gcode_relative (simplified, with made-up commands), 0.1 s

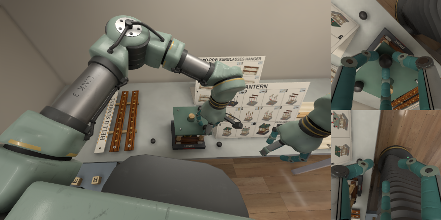R 319 -352 999, -1 0 -100, -99 13 1, 53, tips 0 -35 147, 30 17 147, -30 17 147. L 399 -126 977, 0 0 -100, -99 17 0, 32, tips 0 23 146, 21 -12 147, -21 -12 147. Base. Head 8 50. Camera 101 7 1430, 63 9 -77, 14 -99 0

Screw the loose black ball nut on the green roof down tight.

T2 G91 G1 X-0.1 Y-0.3 Z-0.8 A0.0 B0.0 C11.6 S36.2
T2 M100 (middle) 0.5 0.8 -1.0
